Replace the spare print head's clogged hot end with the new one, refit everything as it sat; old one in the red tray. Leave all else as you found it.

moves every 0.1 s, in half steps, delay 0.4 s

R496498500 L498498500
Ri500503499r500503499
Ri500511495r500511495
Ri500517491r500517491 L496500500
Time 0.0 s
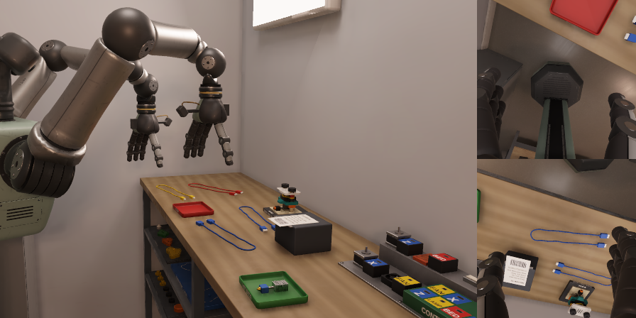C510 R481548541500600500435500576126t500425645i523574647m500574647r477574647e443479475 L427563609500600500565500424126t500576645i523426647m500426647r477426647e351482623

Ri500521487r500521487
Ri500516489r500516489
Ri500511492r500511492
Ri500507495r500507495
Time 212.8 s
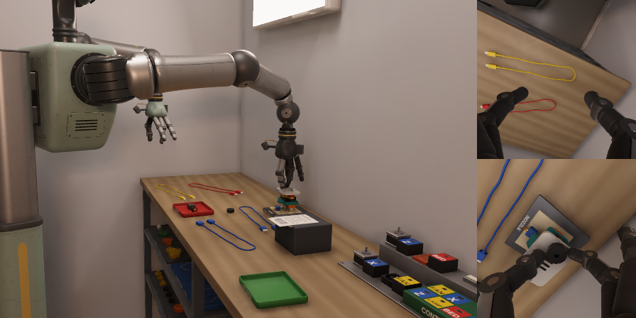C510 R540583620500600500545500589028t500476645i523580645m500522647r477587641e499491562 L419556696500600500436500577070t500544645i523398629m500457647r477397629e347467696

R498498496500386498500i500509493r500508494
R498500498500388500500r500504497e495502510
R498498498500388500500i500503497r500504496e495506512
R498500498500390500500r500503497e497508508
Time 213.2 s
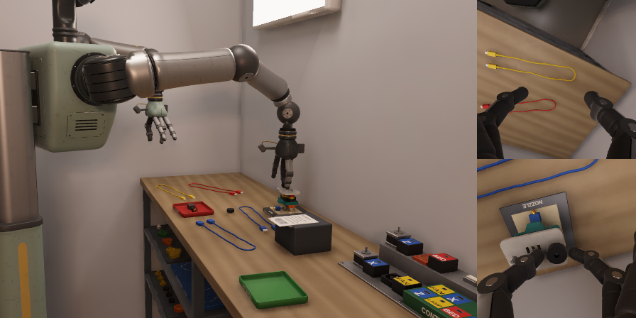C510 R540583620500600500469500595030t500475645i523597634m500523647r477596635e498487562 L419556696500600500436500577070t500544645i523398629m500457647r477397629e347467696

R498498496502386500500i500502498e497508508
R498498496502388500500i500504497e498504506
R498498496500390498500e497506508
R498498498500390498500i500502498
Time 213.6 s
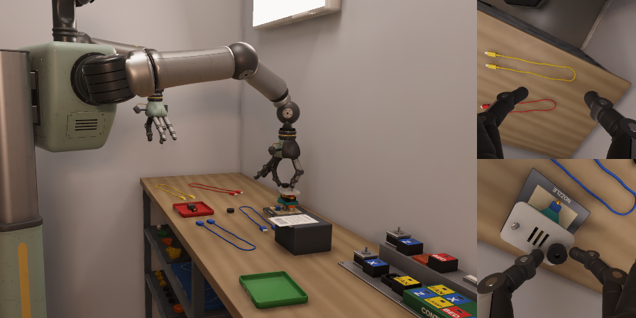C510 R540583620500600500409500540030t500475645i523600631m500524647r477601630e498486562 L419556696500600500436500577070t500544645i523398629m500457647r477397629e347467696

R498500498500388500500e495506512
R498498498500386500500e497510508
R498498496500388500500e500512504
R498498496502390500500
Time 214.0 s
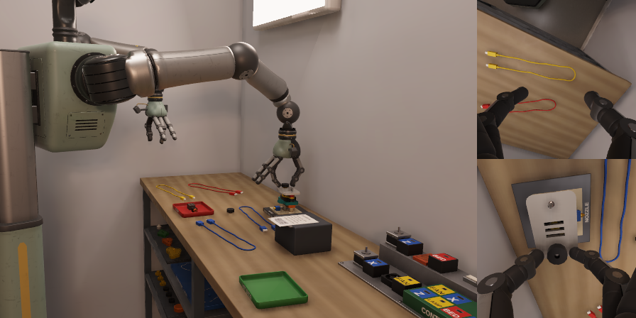C510 R540583620500600500408500460030t500475645i523603629m500524647r477602629e498486562 L419556696500600500436500577070t500544645i523398629m500457647r477397629e347467696

R498500496500390500500e495502510
R498498498500390500500e497508508
R496498498500386500500e497508508
R498498498500386500500t500503500m500496500e498506506
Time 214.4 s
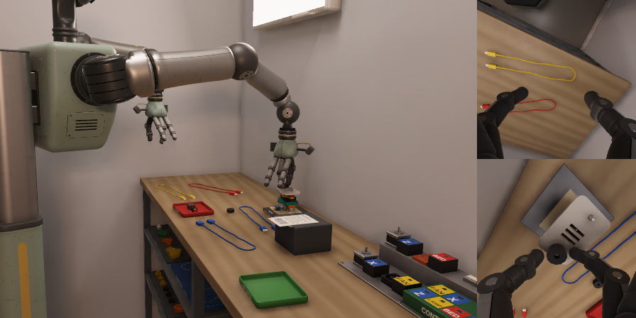C510 R540583620500600500469500405030t500475645i523603629m500524647r477602629e498486562 L419556696500600500436500577070t500544645i523398629m500457647r477397629e347467696

R498498498502386500500t500504500m500494500
R498498498502412500500t500504500
R498498496500456500500t500504500m500496500
Rt500503499i500499501m500494498r500499501
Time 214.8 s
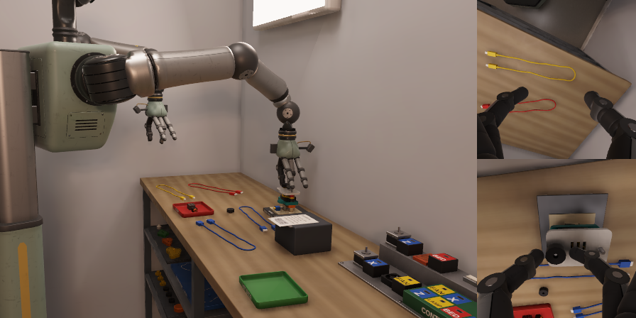C510 R540583620500600500549500413030t500475645i523603629m500523647r477602629e498486562 L419556696500600500436500577070t500544645i523398629m500457647r477397629e347467696

Rt500507497i500494505m500488495r500495504
Rt500510496m500484493r500494505
R498498496500526500500i500494505r500494505
R498498496500570500500t500510497i500494505m500485494r500494505
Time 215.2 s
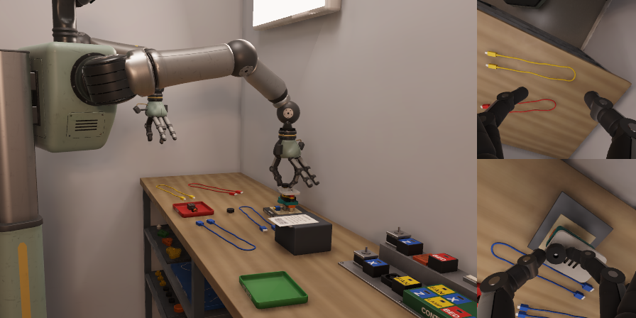C510 R540583620500600500579500439023t500478645i523603629m500519647r477602629e497484563 L419556696500600500436500577070t500544645i523398629m500457647r477397629e347467696

R498498498500600500500i500494505r500493505
R498498498500610500500i500493505r500493505
R498498498500612500500r500493504
R498498498500612500500r500493504
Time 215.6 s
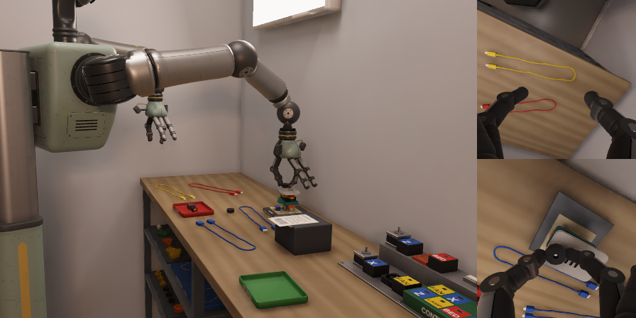C510 R540583620500600500563500422020t500479644i523596635m500517646r477596635e498486562 L419556696500600500436500577070t500544645i523398629m500457647r477397629e347467696

R498498498500614500500i500496502r500493504e500516506
R498498498500612500500i500496502m500484494r500493504e497506508
R498498498500614500500i500496502r500493503e495502510
R498498498500612500500i500495503e495502510
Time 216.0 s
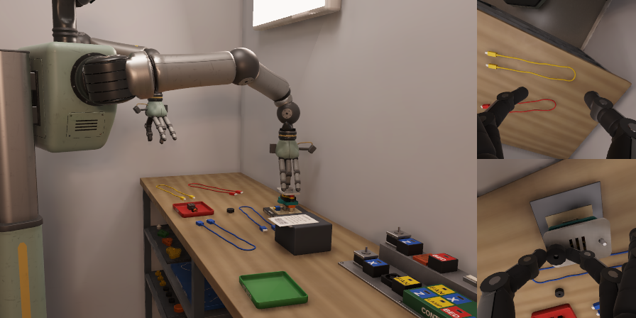C510 R540583620500600500485500401020t500480644i523589640m500518646r477587640e499491561 L419556696500600500436500577070t500544645i523398629m500457647r477397629e347467696

R498496498500612500500e495502510
R498498498500612500500e493504514
R498498498500614500500
R500498498500610500500e495508512
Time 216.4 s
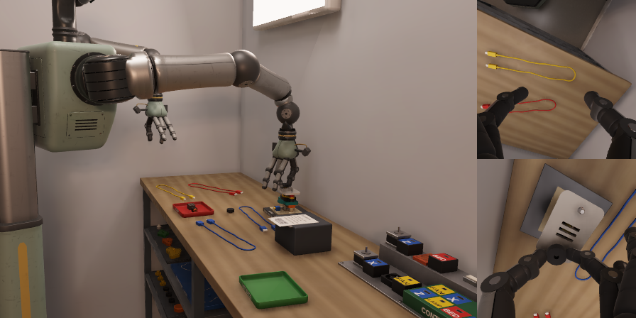C510 R540584620500600500417500445020t500480644i523584642m500518646r477579644e499491561 L419556696500600500436500577070t500544645i523398629m500457647r477397629e347467696

R500498496500612502500e495504512
R500496496500612500500e495500510
R498498496500612500500e495498508
R500498496500614500500
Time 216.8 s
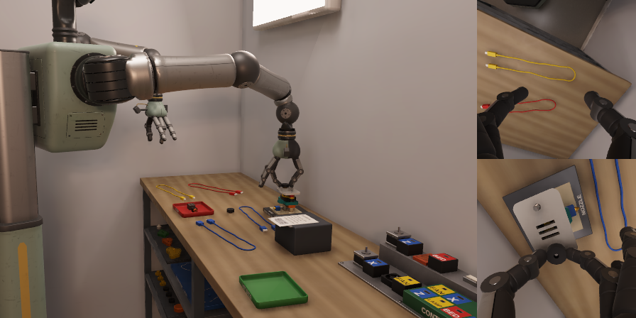C510 R540584620500600500403500525020t500480644i523581644m500518646r477578645e499492561 L419556696500600500436500577070t500544645i523398629m500457647r477397629e347467696

R500498496500610500500e497506508
R498498496500612500500e495500510
R498498496500612500500t500505498m500492497e495502510
R498498496500612500500t500501500m500499500e495506510
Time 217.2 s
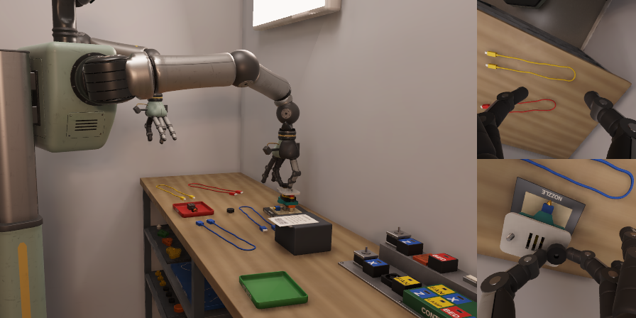C510 R540584620500600500453500588020t500480644i523581644m500518646r477578645e499492562 L419557696500600500436500577070t500544645i523398629m500457647r477397629e347467696

R500498496500588500500t500499500m500501500
R498498496500542500500e495504510
Rt500499500m500501500
R496498498500500500500t500499500i500501499m500502500r500502499
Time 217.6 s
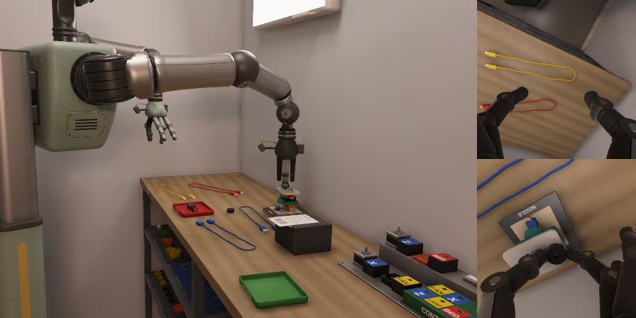C510 R540584620500600500534500594022t500479644i523581644m500519646r477578645e499491562 L419556696500600500436500577070t500544645i523398629m500457647r477397629e347467696

Rt500497500m500503500
R498498496500486500500
R498498496500444500500i500505498r500505498
R498498498502408500500i500512493m500501500r500513493
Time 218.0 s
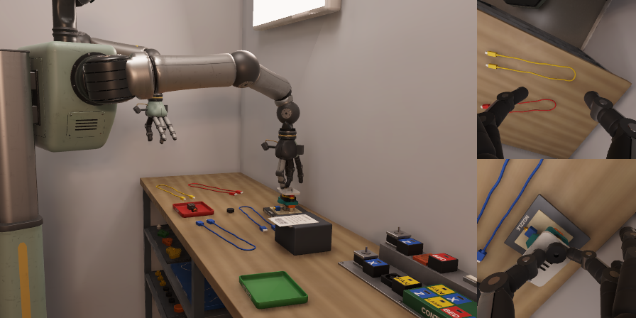C510 R540583620500600500551500586025t500478645i523581644m500520647r477578644e499491562 L419556696500600500436500577070t500544645i523398629m500457647r477397629e347467696

R496498498502390500500i500512492r500516490e491478511
R496500496500388500500r500515490
R498498496500386498500i500506495r500511492e493492512
R498498498500390500500i500512490e497508508
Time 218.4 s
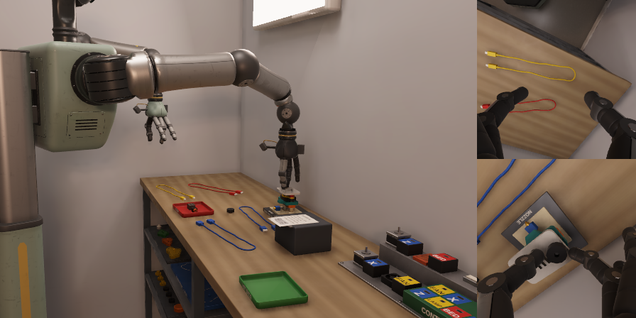C510 R541583620500600500516500599030t500475645i523588641m500523647r477585642e499490562 L419556696500600500436500577070t500544645i523398629m500457647r477397629e347467696

R498500496500390500500r500504497
R498500496502390500500e497506508
R498498498502386500500i500504496r500501499e497508508
R498500496500388500500i500504497e497510508
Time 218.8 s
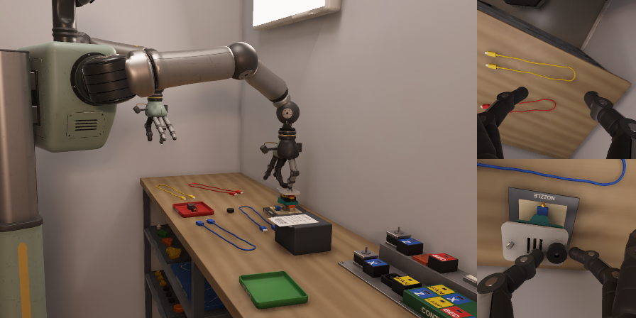C510 R540583620500600500437500578030t500475645i523594637m500523647r477600631e498486562 L419556696500600500436500577070t500544645i523398629m500457647r477397629e347467696

R498498498500388498500e495504512
R498498498500390500500i500503497r500503497e498504506
R498498498500388500500e497508508
R498498496502386500500e497508508
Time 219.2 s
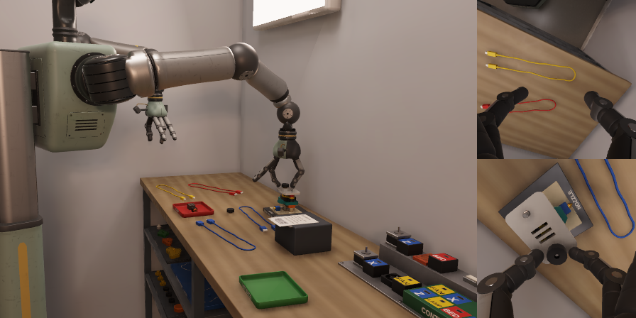C510 R540584620500600500400500506030t500475645i523600632m500523647r477601631e498487562 L419556696500600500436500577070t500544645i523398629m500457647r477397629e347467696

R498498496502386500500e498504506
R498498496500388500500e495502510
R498498498500386498500e495504512
R498498498502386498500e497506508
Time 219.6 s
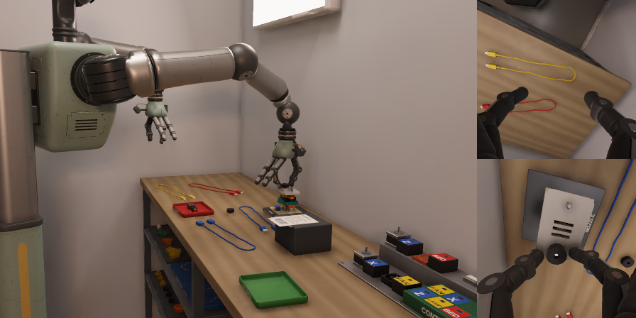C510 R540583620500600500428500430030t500475645i523603629m500523647r477600631e498487562 L419556696500600500436500577070t500544645i523398629m500457647r477397629e347467696

R498500496502390500500r500503497e497506508
R498498496500390500500t500502500m500497500r500502498e497508508
R498498498500388500500t500505500m500495500
R498500498500402500500m500495500
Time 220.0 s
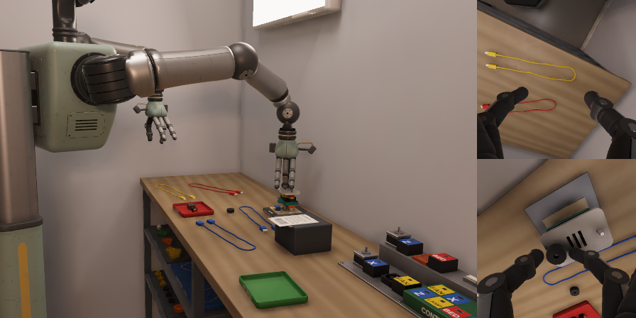C510 R540583620500600500505500400030t500475645i523603629m500523647r477601631e498486562 L419556696500600500436500577070t500544645i523398629m500457647r477397629e347467696

R498498498500444500500t500505500m500496500
Rt500502500i500499501m500496499
R498498496t500505498i500496504m500490496r500500499
Rt500509496i500494505m500484493r500497503
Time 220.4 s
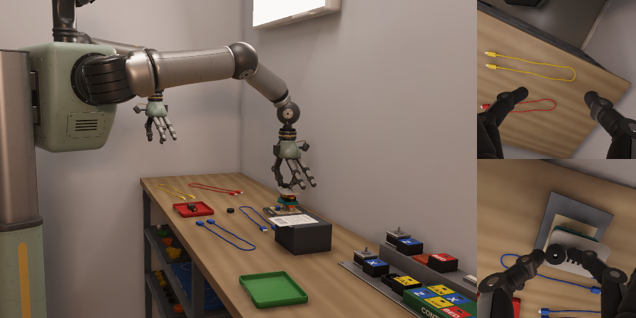C510 R540584620500600500574500433023t500478645i523603629m500519647r477600632e498485563 L419556696500600500436500577070t500544645i523398629m500457647r477397629e347467696

R498498496502514500500i500494505r500494505
R498498498502556500500t500511496i500494505m500485494r500494504
R498496498500594500500i500494505m500485495r500494504
R498496498500608500500t500510497i500493505r500495503
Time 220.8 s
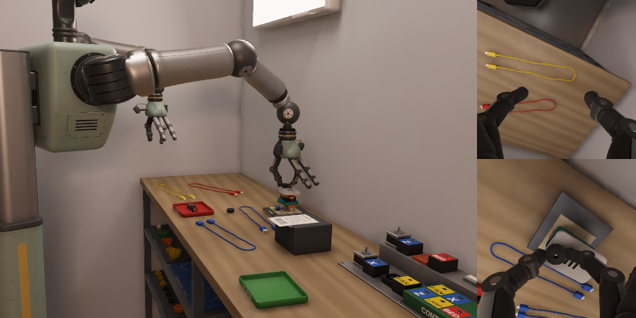C510 R540584620500600499579500439020t500479645i523600632m500517646r477597634e497484563 L419556696500600500436500577070t500544645i523398629m500457647r477397629e347467696

R498496498500610500500r500493504
R498496498500612500500
R498498498500614500500i500496503m500484494r500493504
R498498496500614500500i500495503r500494503e495506510
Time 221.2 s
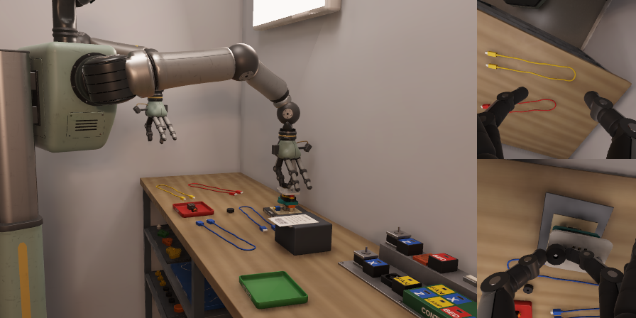C510 R540584620500600500533500406019t500480644i523592638m500517646r477590639e499488562 L419556696500600500436500577070t500544645i523398629m500457647r477397629e347467696

R498496496500614500500i500497502
R498496498500610500500i500499500r500496502e493504514
R498498498500610502500i500499500r500496501e495500512
R498498498500612500500e495498510
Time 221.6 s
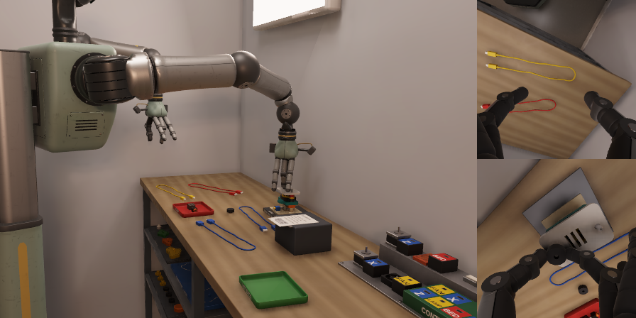C510 R540584620500600500451500413019t500481644i523587641m500517646r477583643e499491561 L419556696500600500436500577070t500544645i523398629m500457647r477397629e347467696

R498498498500606500500i500497502
R500496496500584500500i500496502e497508508
R500498496500566500500
R500498498500556500500e495506512
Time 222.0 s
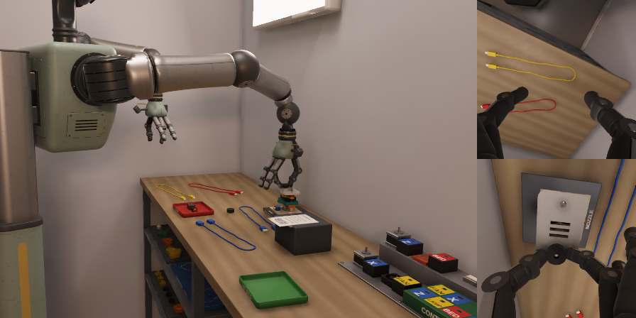C510 R540584620500600500403500477019t500481644i523585642m500517646r477577645e499491561 L419556696500600500436500577070t500544645i523398629m500457647r477397629e347467696

R498498496500558500500e495502510
R498498496500556500500i500498501
R500498496500554500500e495504510
R500498498500556500500e495498510
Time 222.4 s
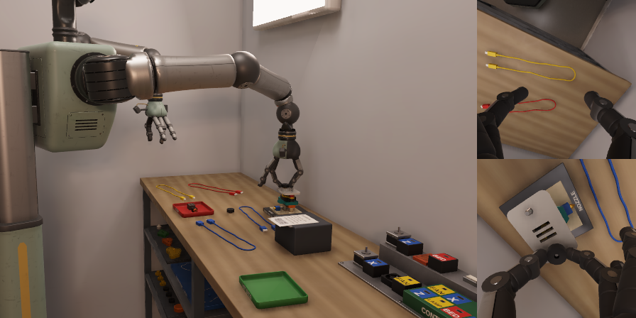C510 R540584620500600500405500531019t500481644i523581644m500518647r477577645e499492561 L419556696500600500436500577070t500544645i523398629m500457647r477397629e347467696

R498496498500552500500
R498496496500538500500
R498498496500524500500
R498498496500520500500
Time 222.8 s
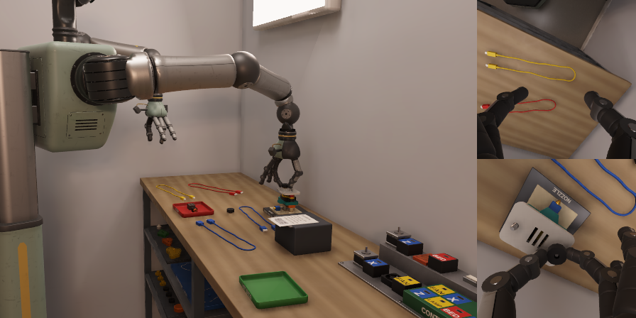C510 R540584620500600500425500567019t500481644i523579645m500517647r477577645e499492561 L419556696500600500436500577070t500544645i523398629m500457647r477397629e347467696

R498498496500496500500
hold
hold
hold
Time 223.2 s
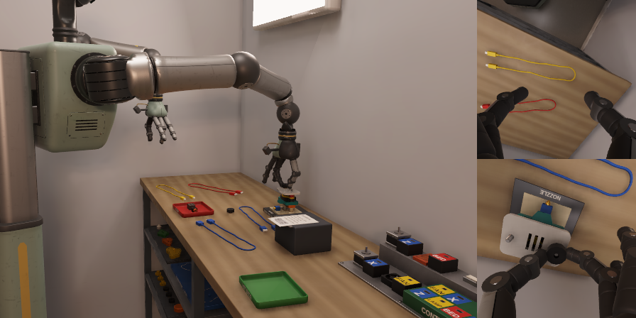C510 R540584620500600500442500582019t500481644i523579645m500517647r477577645e499492561 L419556696500600500436500577070t500544645i523398629m500457647r477397629e347467696

hold
Rt500506498m500488496
R498498496500500498500t500502499m500496499
Rt500499500m500501500
R498496496e495494508
R496486498t500499500e496484506
R492472497
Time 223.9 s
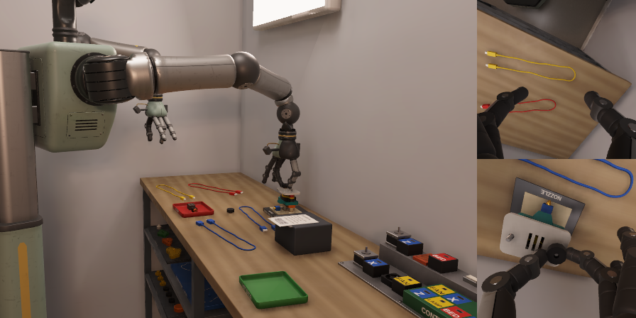C510 R540584620500600500438500578019t500481644i523579645m500518647r477577645e499492561 L419556696500600500436500577070t500544645i523398629m500457647r477397629e347467696

R482462497500502500500t500497500i500503499m500502500r500503499
R468460494500504500500t500494500i500511494m500506500r500511495e501468484
R450472493500506500500t500491500i500516490m500509500r500514493e504468476
R436486494500506500500t500493500i500515490r500516490e506480474
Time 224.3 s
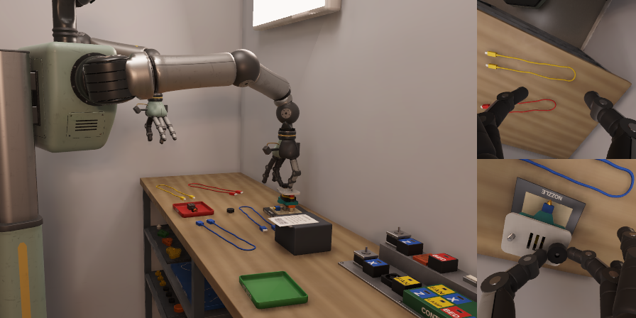C510 R540582620501600500438500578022t500479645i523579645m500519647r477577645e499489561 L419556696500600500436500577070t500544645i523398629m500457647r477397629e347467696

R420494495500508500500i500511492r500514490e504478478
R404498493500512502500i500508493r500510492e504480476
R396498493500514502500i500506495r500507495e503490482
R398500493500512502500r500504497e503498488
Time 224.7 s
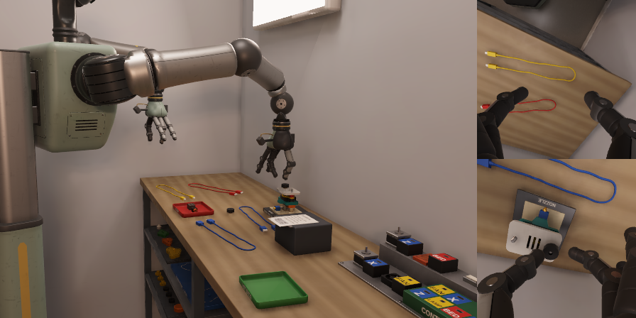C510 R532575620501600500440500580034t500473645i523591638m500525647r477588640e501482554 L419556696500600500436500577070t500544645i523398629m500457647r477397629e347467696

R410506494500510500500e500498498
R422518495500510500500e495494510
R440538496500508502500r500502498e497506516
R458554495500504502500
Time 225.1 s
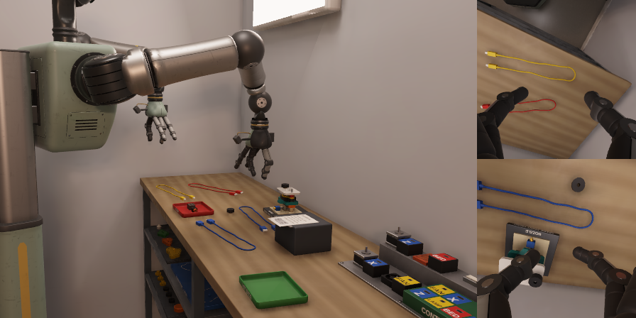C510 R512575619501600500448500585040t500470645i523602630m500528647r477602630e502479549 L419556696500600500436500577070t500544645i523398629m500457647r477397629e347467696

R476566496
R490566497
R498552498
R500534498
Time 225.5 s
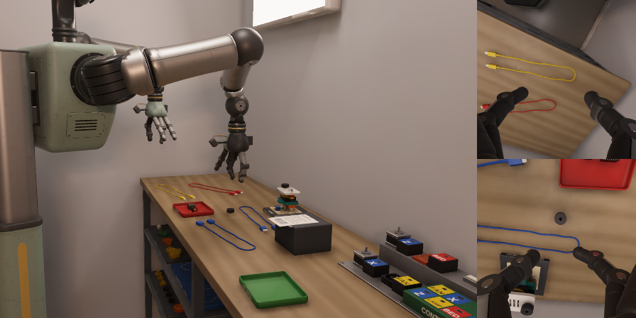C510 R497581619500600500453500588040t500470645i523603629m500528647r477600631e501480551 L419556696500600500436500577070t500544645i523398629m500457647r477397629e347467696

R500514498
hold
hold
hold
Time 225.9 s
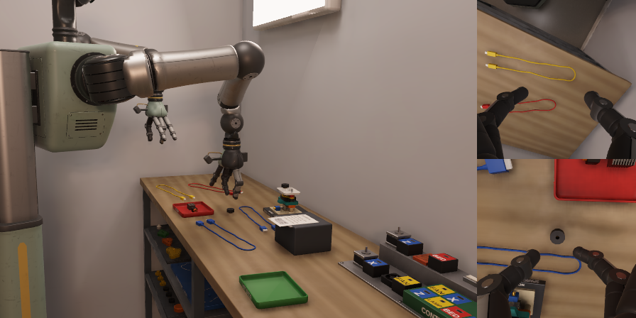C510 R495594619500600500453500588040t500470645i523603629m500528647r477601631e502488554 L419556696500600500436500577070t500544645i523398629m500457647r477397629e347467696

hold
hold
R500498498
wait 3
R496510498t500503500m500496500r500502498
R494522498t500502500m500496499
R494532498500502500500t500506499i500498502m500491498r500499500
R498534500t500502500i500500499m500498500r500502498
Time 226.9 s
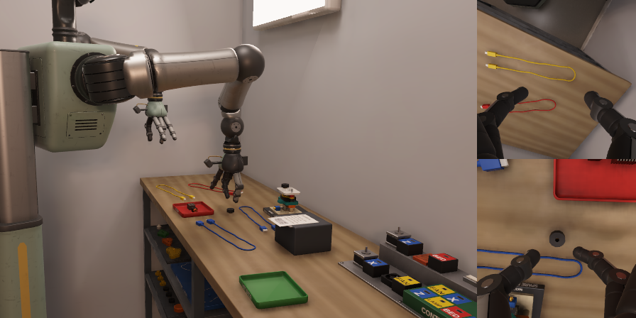C510 R495595619500600500453500588040t500470645i523603629m500528647r477601631e502488554 L419556696500600500436500577070t500544645i523398629m500457647r477397629e347467696

R498532498t500504501m500496501
R498526498t500504501i500501499m500497501
R498514498t500504500m500496500
Rt500505500m500496500
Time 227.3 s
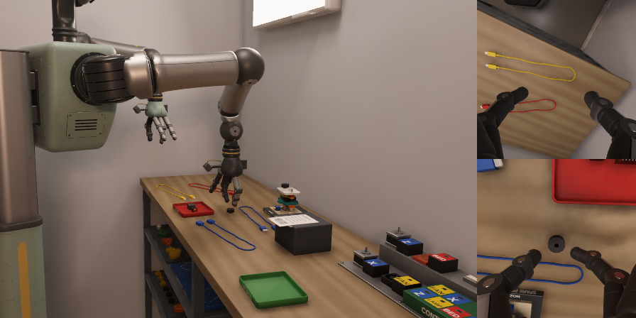C510 R494600619500600500454500589031t500474644i523602630m500522646r477599633e502492555 L419556696500600500436500577070t500544645i523398629m500457647r477397629e347467696

Rt500503499m500496499
Rt500506498i500500499m500491497r500501499
Rt500509496i500497503m500485494r500498502
Rt500510497i500494505m500484494r500494504
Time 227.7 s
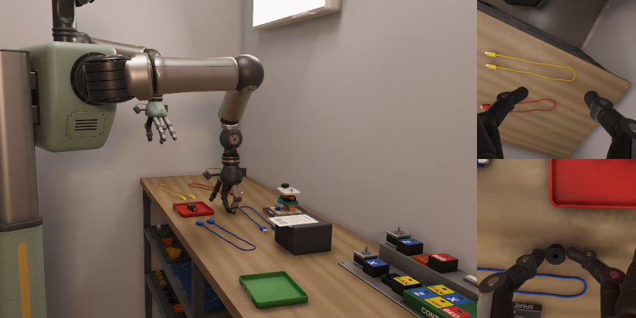C510 R494605619500600500454500589024t500477645i523600632m500519647r477599632e502495556 L419556696500600500436500577070t500544645i523398629m500457647r477397629e347467696

R500496498t500510497i500494505r500494505
R500484498i500494504r500494505
R498466496i500495503r500493504
R498440496i500496503r500496503
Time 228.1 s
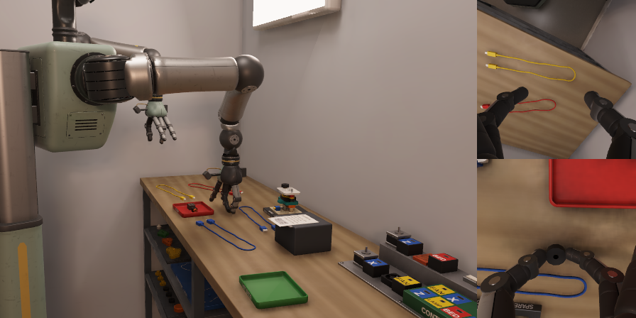C510 R494605619500600500454500589019t500480644i523597634m500517646r477598634e502495556 L419556696500600500436500577070t500544645i523398629m500457647r477397629e347467696

R498420496i500494504
R498410498
R498412498500498500500i500499501
R502424496500490500500i500500499
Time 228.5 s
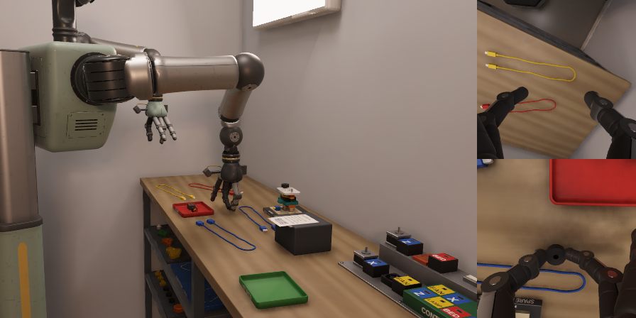C510 R494600619500600500454500589019t500480644i523590639m500517646r477588641e502491554 L419556697500600500436500577070t500544645i523398629m500457647r477397629e347467696

R508442495500480500500
R517464493498466500500e492470499
R523486492498450500500i500495502e494480502
R531496490500430500500i500493504e496484498
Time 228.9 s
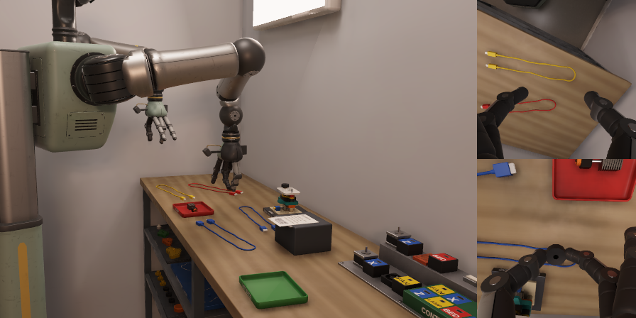C510 R494581619501600501453500588019t500480644i523586642m500517646r477589640e502481550 L419556696500600500436500577070t500544645i523398629m500457647r477397629e347467696

R539498489500416500500e496484496
R543498487500404500500e494482498
R545498485500396500500e494482498
R547498485500394500500e494482500
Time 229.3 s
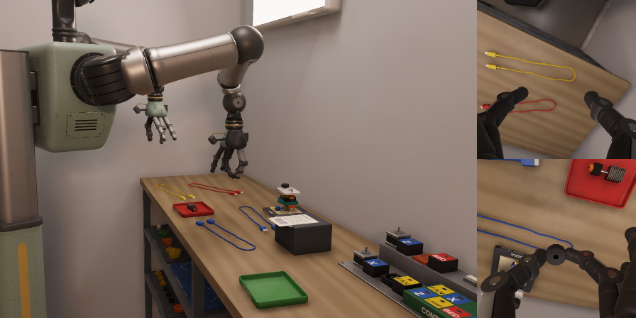C510 R498575618500600500428500569019t500480644i523583642m500517646r477589640e501476548 L419556696500600500436500577070t500544645i523398629m500457647r477397629e347467696

R547498485500394498500e494482504
R547500485500392498500e492482505
R547498485500392498500e491486507
R547498485500394500500e498500504
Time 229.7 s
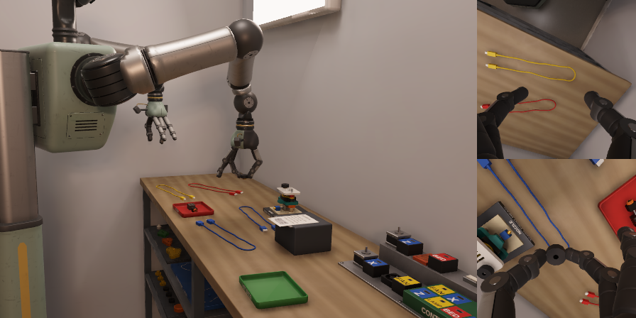C510 R508575615500600500400500504019t500480644i523579645m500517646r477589640e500471547 L419556696500600500436500577070t500544645i523398629m500457647r477397629e347467696

R545496487500398500500e506514500
R545500485500398500500e506516500
R543500487500398498500e504512504
R543498487500398498500e504514504
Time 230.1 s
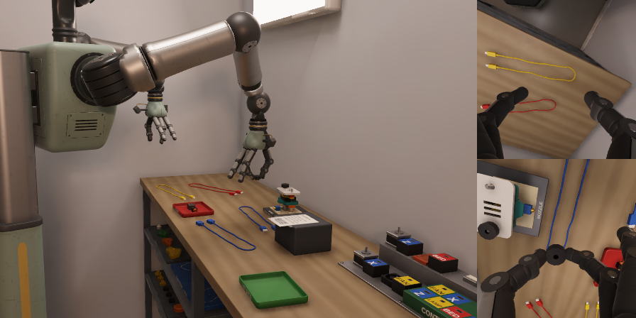C510 R518575612500600500427500431019t500480644i523579645m500517646r477589640e499468547 L419556696500600500436500577070t500544645i523398629m500457647r477397629e347467696

R545496487500396500500e504516506
R545498485500398500500e506522506
R543498487500400498500e503516510
R541500487500404498500e503518510
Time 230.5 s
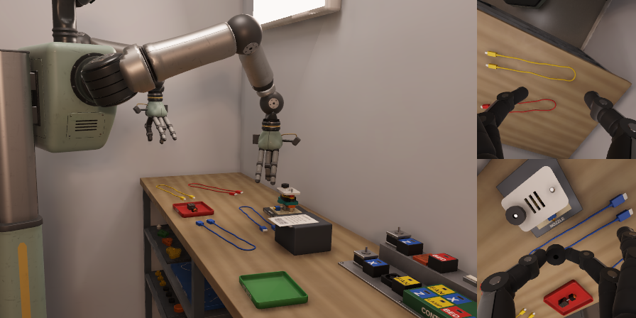C510 R528575610501600500495500400019t500480644i523579645m500517646r477589640e500471547 L419556696500600500436500577070t500544645i523398629m500457647r477397629e347467696

R535498488500416500500e503520512
R527498490500434500500e501514512
R517498493500454500500
R508498495500474500500
